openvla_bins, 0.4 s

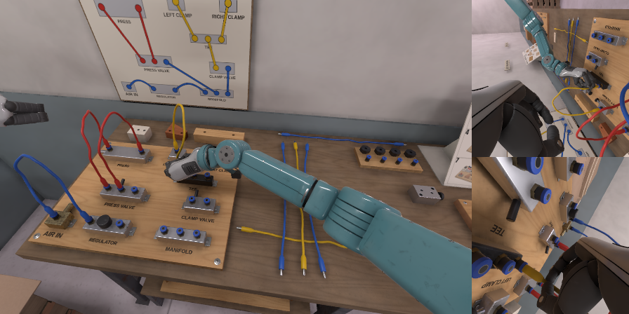R -177 11 658, -49 -26 83, -79 54 -30, 0, tips 18 37 107, 19 52 108, 7 45 62. L -373 -76 419, 5 -11 99, -100 -5 5, 0, tips 18 -36 106, 18 -58 108, 7 -43 74. Base. Head -7 46. Camera 583, 0 -70 -72

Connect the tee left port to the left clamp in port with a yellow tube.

128 128 128 128 128 128 31 126 111 135 125 149 134 128 127 136 128 128 128 128 128 128 0 128 128 128 128 128 128 128 128 128 128 128 128 128 128
